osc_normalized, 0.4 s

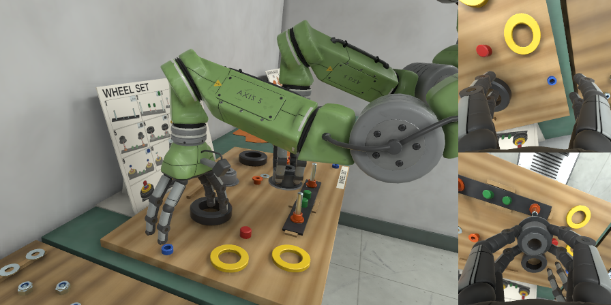R 362 3 137, 0 0 -100, -33 95 0, 39, tips 18 -28 146, 18 27 146, -18 28 146, -18 -28 146. L 501 169 81, 0 0 -100, 35 94 0, 126, tips 18 72 147, 18 -72 147, -18 -72 147, -18 72 147. Base. Camera 246 611 387, 36 -87 -33, -92 -39 4

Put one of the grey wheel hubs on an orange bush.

[-0.164, -0.053, -0.077, 0.000, 0.000, 0.000, 0.63, 0.000, 0.000, 0.000, 0.000, 0.000, 0.000, 0.000, 0.000, 0.000, 0.000, 0.000, 0.000, 0.000, 0.000, 0.000, 0.000, 0.000, 0.000, -0.80, 0.000, -0.014, -0.004, 0.000, 0.027, 0.004, 0.000, 0.033, 0.005, 0.000, -0.033, 0.004, 0.000, 0.000, 0.000]
